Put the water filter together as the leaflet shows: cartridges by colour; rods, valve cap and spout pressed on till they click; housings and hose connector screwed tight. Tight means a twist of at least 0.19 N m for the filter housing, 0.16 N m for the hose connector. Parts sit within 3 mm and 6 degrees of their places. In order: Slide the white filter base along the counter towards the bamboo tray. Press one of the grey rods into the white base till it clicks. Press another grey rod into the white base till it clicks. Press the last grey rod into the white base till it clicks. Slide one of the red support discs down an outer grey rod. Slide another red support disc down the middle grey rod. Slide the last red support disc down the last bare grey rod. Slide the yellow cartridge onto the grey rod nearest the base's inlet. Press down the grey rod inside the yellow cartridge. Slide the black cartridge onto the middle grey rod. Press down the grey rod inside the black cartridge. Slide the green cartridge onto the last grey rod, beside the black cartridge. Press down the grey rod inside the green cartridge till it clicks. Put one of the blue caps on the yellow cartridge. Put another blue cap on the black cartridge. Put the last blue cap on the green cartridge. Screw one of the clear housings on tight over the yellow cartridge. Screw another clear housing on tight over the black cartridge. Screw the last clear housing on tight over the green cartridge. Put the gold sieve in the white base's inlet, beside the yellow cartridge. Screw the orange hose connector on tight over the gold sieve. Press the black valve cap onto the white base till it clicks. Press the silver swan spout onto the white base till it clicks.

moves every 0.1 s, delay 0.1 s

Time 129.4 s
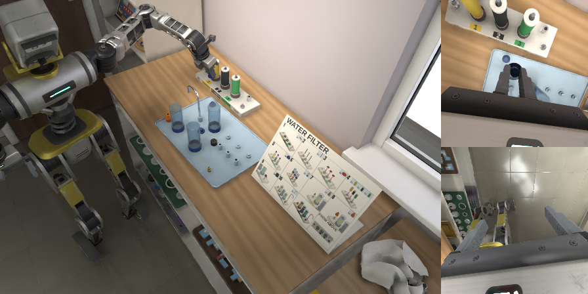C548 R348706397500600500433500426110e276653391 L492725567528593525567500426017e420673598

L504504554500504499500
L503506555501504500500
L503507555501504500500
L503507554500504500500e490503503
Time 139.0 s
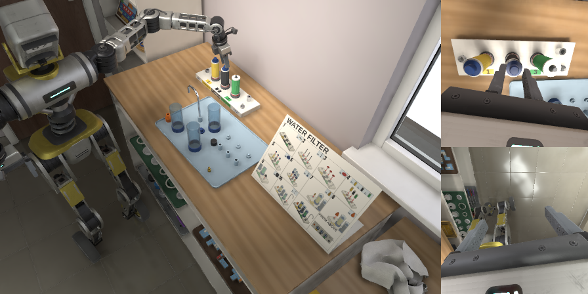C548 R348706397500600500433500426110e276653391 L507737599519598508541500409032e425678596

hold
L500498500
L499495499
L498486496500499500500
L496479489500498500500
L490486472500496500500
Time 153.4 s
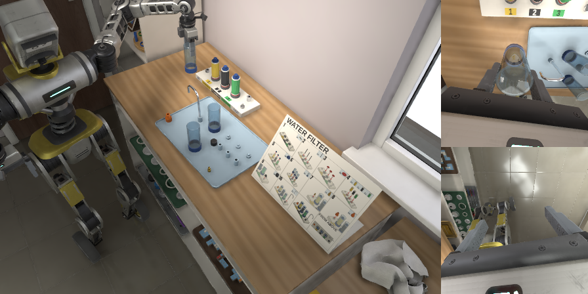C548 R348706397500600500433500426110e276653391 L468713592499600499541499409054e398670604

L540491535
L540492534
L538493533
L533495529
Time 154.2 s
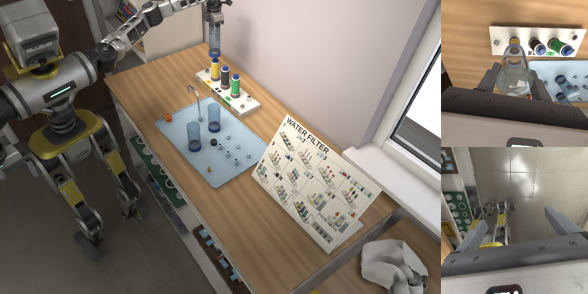C548 R348706397500600500433500426110e276653391 L494709616500600499541500409054e428670593

L500500500
hold
L500501500
L500505500
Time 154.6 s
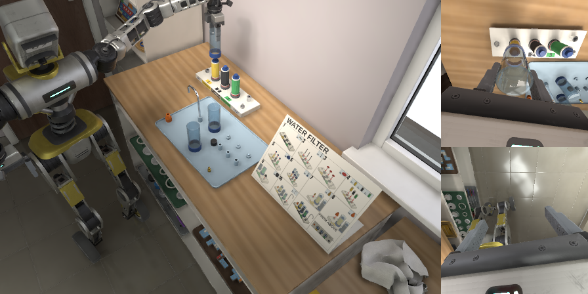C548 R348706397500600500433500426110e276653391 L494710617500600500541500409054e428670593

L500509499
L501510499
L500511500
L500516500
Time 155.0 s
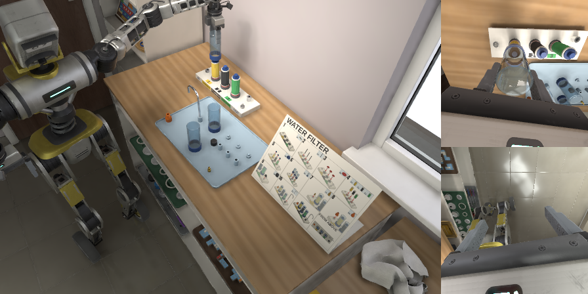C548 R348706397500600500433500426110e276653391 L494714616500600500541500409054e427671594

L500522500
L500529500
L500535500e496510503
L500537500
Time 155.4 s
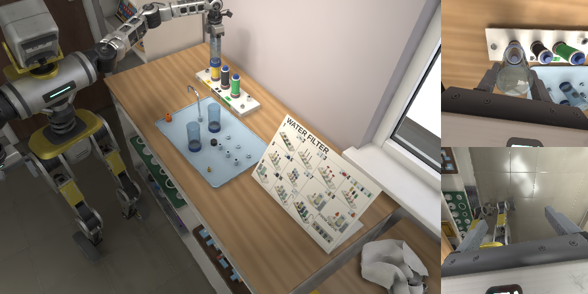C548 R348706397500600500433500426110e276653391 L494725617500600500541500409054e426672595

L500536499
L499531500
L500524500
L500516501
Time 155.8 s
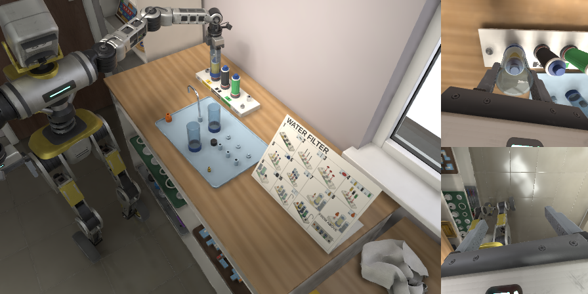C548 R348706397500600500433500426110e276653391 L494740616500600500541500409054e426676595

L500508501
L500503500
hold
hold
L500501500500499500505
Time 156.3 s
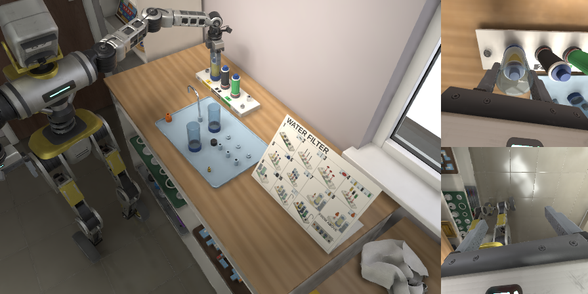C548 R348706397500600500433500426110e276653391 L494743616500600500541500409054e427676595

hold
L500501500500503500500
L500501500500521500500
L500501500500540500500
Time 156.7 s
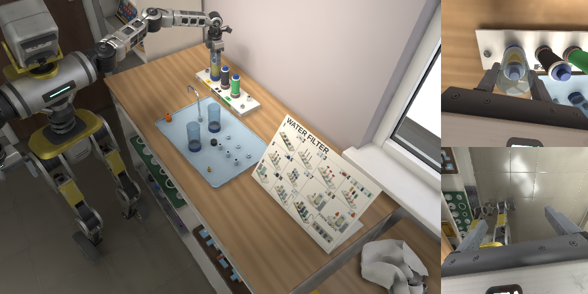C548 R348706397500600500433500426110e276653391 L494743616500600500537500407055e427676595

L500501500500550500500
L500501500500552500500e499504501
L500501500500551500500
L500501500500551500500
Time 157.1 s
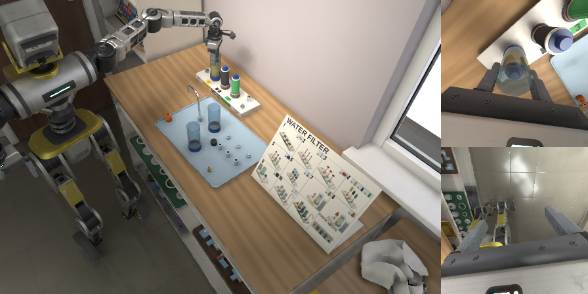C548 R348706397500600500433500426110e276653391 L494743616500600500466500406055e426677595

L500501500500551500500
L500501499500551500500
L500501499500551500500
L500501499500551500500e498504501
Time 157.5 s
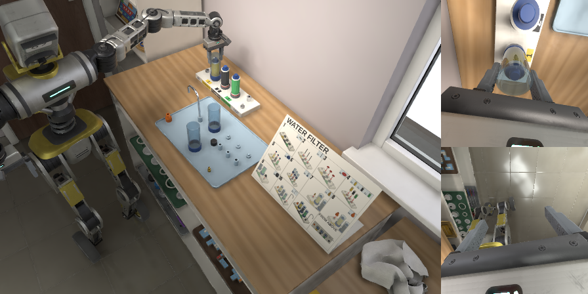C548 R348706397500600500433500426110e276653391 L494743617500600500411500455055e426677595

L500501499500551500500
L499501499500551500500
L499501499500551500500
L499501499500551500500
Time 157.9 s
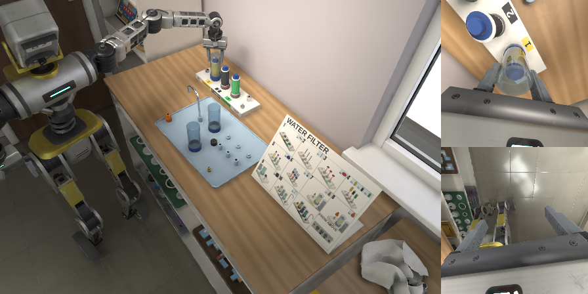C548 R348706397500600500433500426110e276653391 L495743617500600500404500529055e426678595

L499501499500551500500
L499501499500548500510e498505502
L499501499500532500508
L500501500500510499500
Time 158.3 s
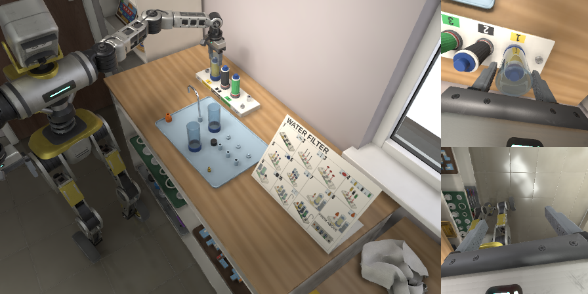C548 R348706397500600500433500426110e276653391 L494743616500600500446500584064e426679595

L500500500500481500500
L500500500500458500500
L500500500500448500500
L500500500500447500500
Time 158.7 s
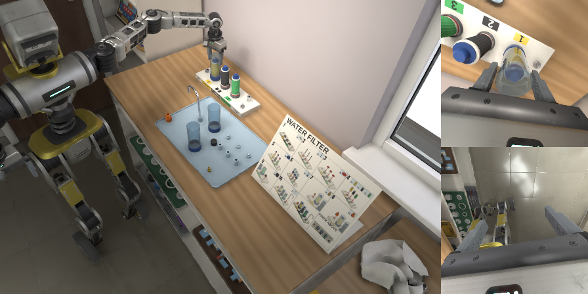C548 R348706397500600500433500426110e276652391 L494744616500600500420500560063e426679595

L500500500500447500500
L500500500500447500500e499501500
L500499500500446500500
L500500500500446500500
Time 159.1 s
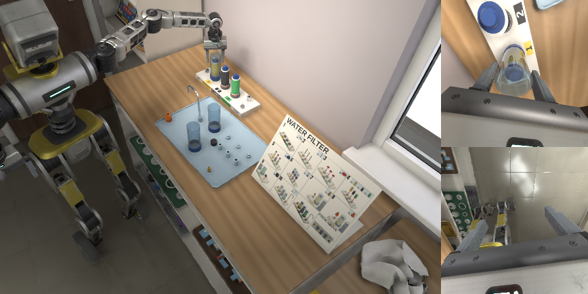C548 R348706397500600500433500426110e276653391 L494744616500600500401500485063e426678595

L500500500500447500500
L500500500500447499500
L500500500500446499500e498499501
L500500500500446500500
